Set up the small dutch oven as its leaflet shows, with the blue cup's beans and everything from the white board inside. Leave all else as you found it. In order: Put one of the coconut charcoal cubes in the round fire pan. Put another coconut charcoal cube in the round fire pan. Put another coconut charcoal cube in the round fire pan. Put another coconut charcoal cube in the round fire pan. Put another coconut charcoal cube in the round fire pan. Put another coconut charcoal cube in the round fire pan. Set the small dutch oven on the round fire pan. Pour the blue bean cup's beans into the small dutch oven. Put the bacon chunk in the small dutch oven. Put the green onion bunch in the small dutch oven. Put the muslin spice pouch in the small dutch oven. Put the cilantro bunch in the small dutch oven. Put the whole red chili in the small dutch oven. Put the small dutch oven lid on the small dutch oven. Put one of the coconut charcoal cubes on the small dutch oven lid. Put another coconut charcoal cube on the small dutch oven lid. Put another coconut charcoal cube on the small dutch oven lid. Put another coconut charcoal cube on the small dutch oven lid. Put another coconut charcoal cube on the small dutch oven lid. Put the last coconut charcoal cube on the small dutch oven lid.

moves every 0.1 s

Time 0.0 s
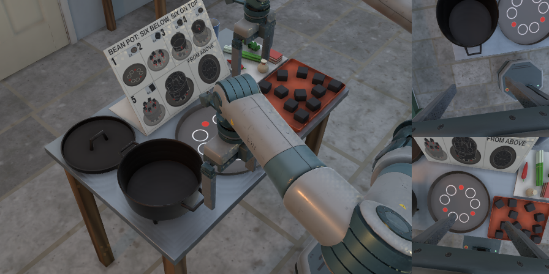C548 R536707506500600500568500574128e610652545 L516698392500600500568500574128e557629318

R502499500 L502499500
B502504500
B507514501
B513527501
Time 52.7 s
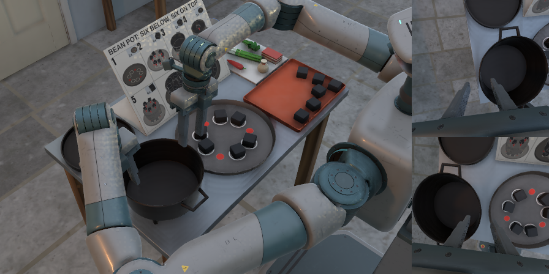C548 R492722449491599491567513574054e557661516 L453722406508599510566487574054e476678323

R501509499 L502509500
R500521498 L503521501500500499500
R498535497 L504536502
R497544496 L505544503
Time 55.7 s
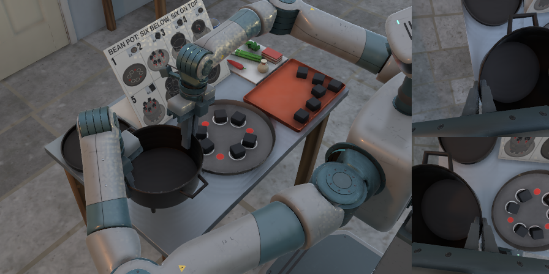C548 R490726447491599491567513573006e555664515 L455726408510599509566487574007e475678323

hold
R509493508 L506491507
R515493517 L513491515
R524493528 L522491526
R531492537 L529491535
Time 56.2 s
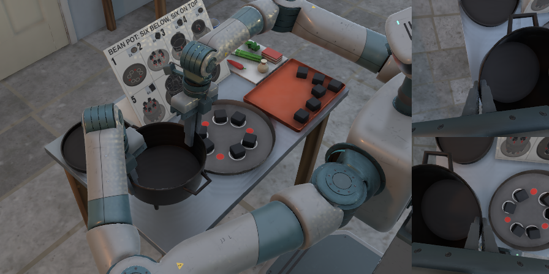C548 R493726450491599491567513573006e558664519 L457726411509599509566487574007e474678326

R538492545 L535491544e485493532
R543492552e538500550 L541492550e483493540
R547492556e545500553 L545492555e481491548
R550492560e550501554 L547491558e481493554
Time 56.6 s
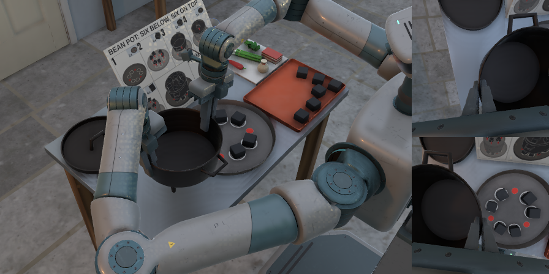C548 R502726463491599491567513573006e569664534 L467726424509599509566487574007e469676337

R551492561e554502552 L548491559e482490559
R551492561e557503550 L549492559e485491563
R551492561e560504547 L549492559e488489567
R551493561e563505544 L549493559e490491568
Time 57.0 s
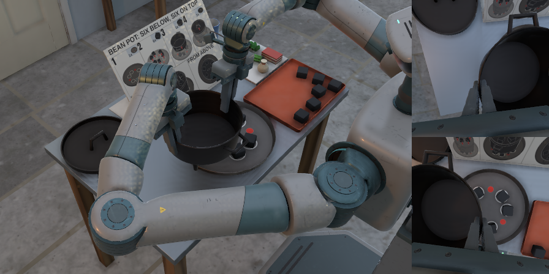C548 R519726484491599491567513573006e585665550 L484725445509599509566487574007e464674357

R550495559e563507540 L547495557e494492569
R546499555e561509534 L544499553e496496566
R536510542e548514526 L534509540e499502551
R525519528e533518518 L523519526e499511532
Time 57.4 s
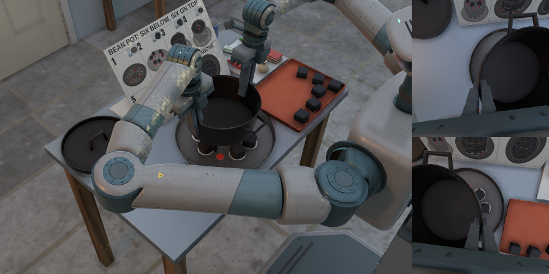C548 R532727502491599491567513573006e604668562 L497727462509599509566487574007e462672377

R514523514e518519510 L512523513e498514516
R507521506e509517506 L505521505e499514508
R504517502e504514503 L501516500e499511502
R503512501e502511502 L501512499e499509499
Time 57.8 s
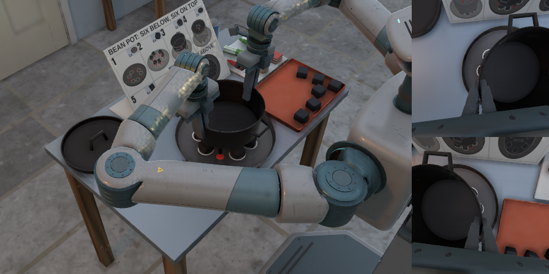C548 R535735505491599491567513573006e608673564 L500735466510599509566487574007e462677381

R503506501e501507501 L500505499e500504500
Re501503501 L500499499e500502499
Le500501500
hold
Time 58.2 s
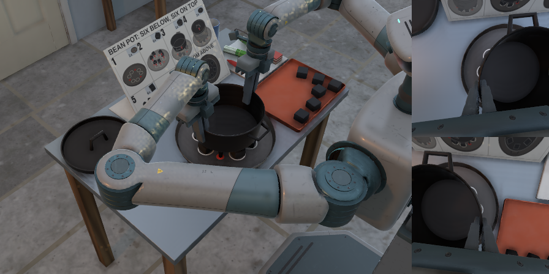C548 R535739505491599491567513573006e608675564 L500739466510599509566487574007e461678381

R502493500
hold
R502497500499499500540 L500497499501501501523
R502497500499499500540
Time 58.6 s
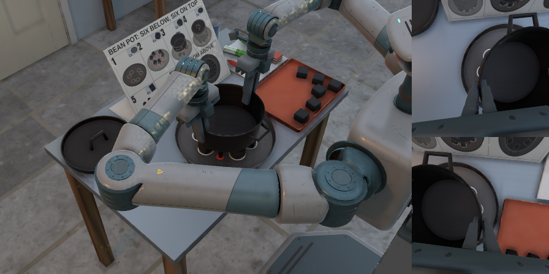C548 R535738505491599491567513573027e608675565 L500739466509599509566487574021e461678381

R502500500500500500540
R500502500500500500540
R500501500500500500537
hold
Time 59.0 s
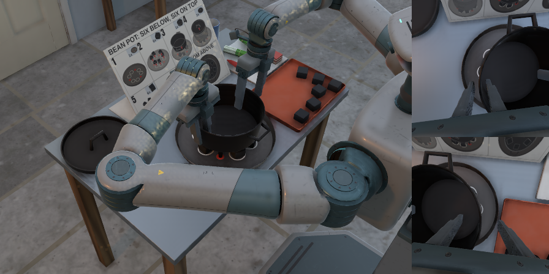C548 R536739505491599490567513573092e608675565 L500739465509599510567487573030e461678381

R501497499 L501496500
R502487501 L500487499
R503474503 L498476498
R506458509499502501500e511476501 L495461494e502478495
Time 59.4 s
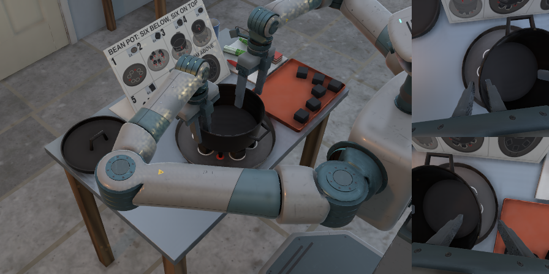C548 R536737505491599490566513574092e609674565 L500737465509599510567487573030e461677381

R510448516498505502500 L491451489e502474489
R516453531496511504500 L481452477499500501500e503475479
R522466547494517505500 L470461465497500503500e502482466
R526481559492522507500 L461474455496500504500e503490458
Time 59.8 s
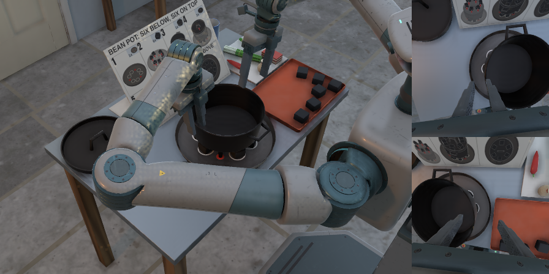C548 R540722514486598488573518566092e619667568 L494722460508599509567488574030e462669374

R527490565491525508500 L456484450496500504500
R528495568491526508500 L454490448496500504500
R528497568490527508500 L453493447496500504500
R527498569490527508500 L454494448496500504500
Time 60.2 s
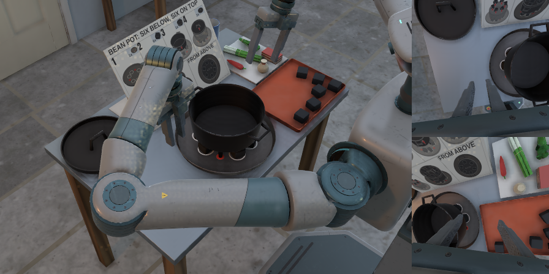C548 R548720535474595483585531542092e644672572 L480718444504600505567493574030e464669358

R525499570489528508500e567517499 L457494450496500504500
R520500571486529508500e559514496 L464495459496500504500
R513500572482530509500 L472496468
R504502570478531509500 L483498480
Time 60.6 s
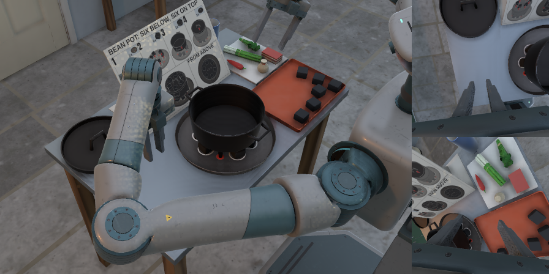C548 R554720557460589479590542509092e664678572 L468717430500600502567498574030e466671347

R496502568475531510500
R487503562472530510500
R481504558470529510500
R474504553468528510500
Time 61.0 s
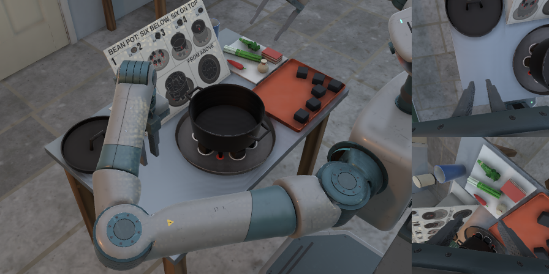C548 R551721577444577470582547466092e669684571 L466717428500600501567500574030e467671345

R469504549467527511500
R465504547467526511500
R464504545467525511500
R462505545466525511500
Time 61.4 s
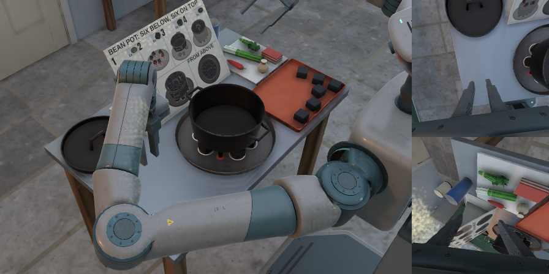C548 R541722592427557463562535430092e662691572 L466717428499600501567500574030e467671345

R461507544466525511500e466528500
R461514542467524511500
R463522538470521510500
R470527527478516507500
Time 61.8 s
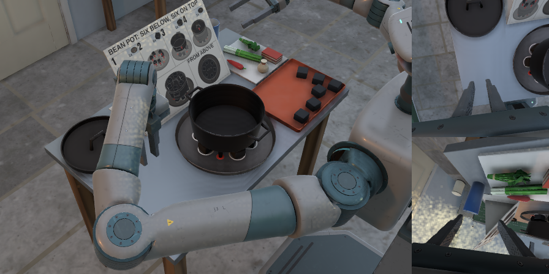C548 R529726606413536467539511409092e651701572 L466717428499600501567500574030e467671345

R478527516486511505500
R487519506
hold
hold
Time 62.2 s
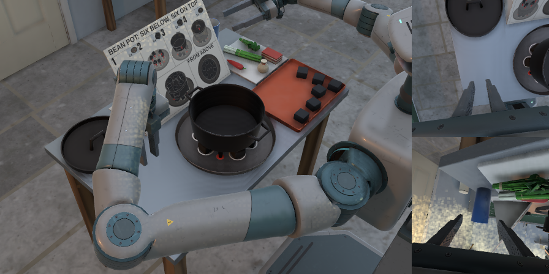C548 R523733611409528471530500405092e646707570 L466717428499600501567500574030e467671345

hold
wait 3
L500499499
R500498498
hold
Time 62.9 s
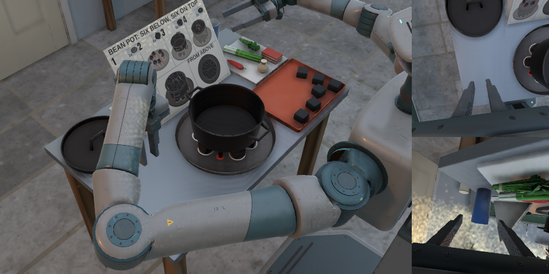C548 R523734610408528471530501405092e646707570 L466717428500600501567500574030e467671345

hold
hold
hold
R492501496
R482504493500499500500
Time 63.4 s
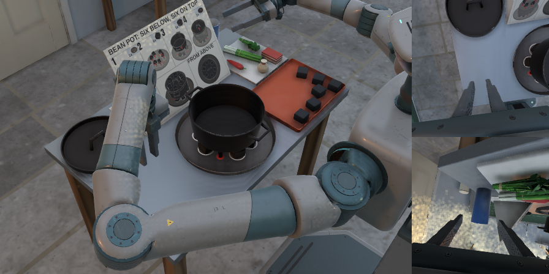C548 R522734610408528471530501405092e645707570 L465717428500600501567500574030e467671345

R468509488
R459512485 L500500499
R454514484
R455513484
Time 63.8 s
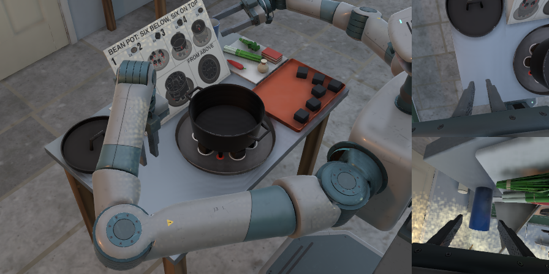C548 R511737606409528470531500405092e635710569 L465717428499600501567500574030e467671345

R462511486
R471508490
R483504493
R492501496
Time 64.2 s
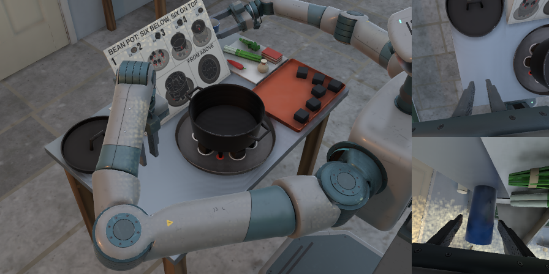C548 R500741603409528470531500405092e626711567 L465717428500600501567500574030e467671345

R498500498
hold
hold
hold
R501499499500500500460
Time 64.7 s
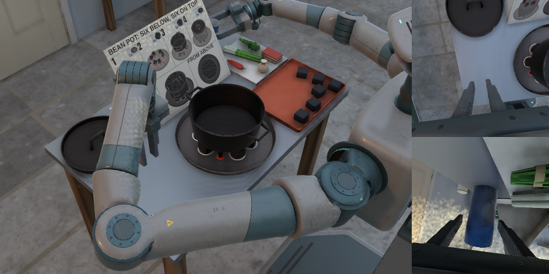C548 R499741602409528471531500405092e625712567 L465717427500600501567500574030e467671345

R501498499500500500460
R501498499500500500460
R501499499500500500460
R501497499500500500490
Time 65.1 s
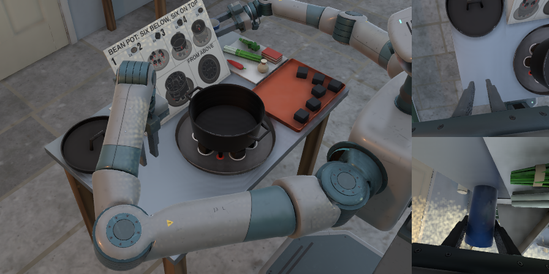C548 R499741602409528471531500405059e625712567 L465717427500600501567500574030e467671345

R501487499500500500490
R501473499500500500490
R501454499
R504441497500499500500e507469508
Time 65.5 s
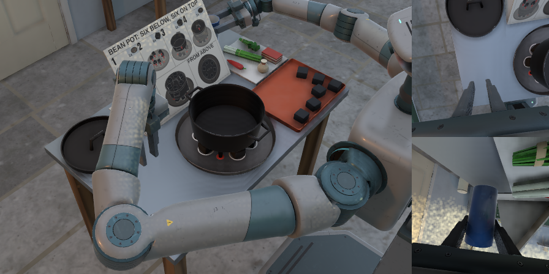C548 R499735602409529470531500405059e626709568 L465717428500600501567500574030e467671345

R516441486500497500500e522469511
R529450473500493500500e537475509
R543465460500490500500e549486508
R552477451500487501500e554493505
